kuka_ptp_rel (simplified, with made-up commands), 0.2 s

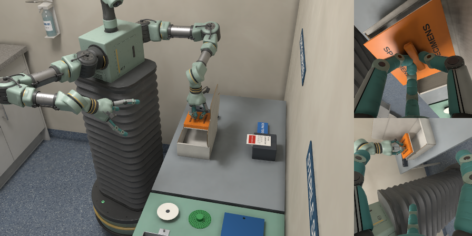R joints 64 104 -67 129 -56 54 -54, 338 -311 340, 35 74 -57, -54 -34 -77, 142, tips 0 -82 147, 71 41 147, -71 41 147. L joints 95 22 -115 107 -117 79 82, 453 80 132, 3 1 -100, 94 33 3, 6, tips 0 19 145, 6 -5 144, -4 -5 145. Torso joints 438. Base. Camera 1220 -1212 1191, -46 67 -58, 84 54 -4

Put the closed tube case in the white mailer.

L: PTP_REL {A1 -2.89, A2 -0.17, A3 -0.88, A4 -1.64, A5 -2.66, A6 -1.91, A7 1.31}
L: GRIP(13.1)
